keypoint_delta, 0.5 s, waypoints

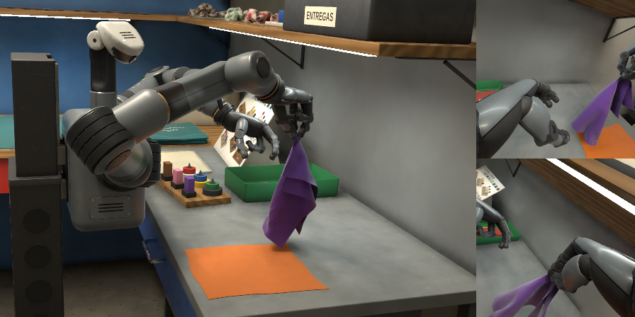R 141 266 1339, 26 94 24, 70 -35 62, 0, tips 14 41 122, 23 46 123, 6 54 122, -14 43 56. L 70 355 1497, 23 68 -69, -95 0 -32, 60, tips 17 -8 123, 27 -85 125, 6 -85 125, -13 -40 67. Base. Camera 549, 1 24 97, 100 -5 0

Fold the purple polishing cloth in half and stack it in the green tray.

R493499519493502498498499506t506525488i499485493m500492496r500499500 L484501494496496495504497498t500500500i500500500m500500500r500500500 B500500500
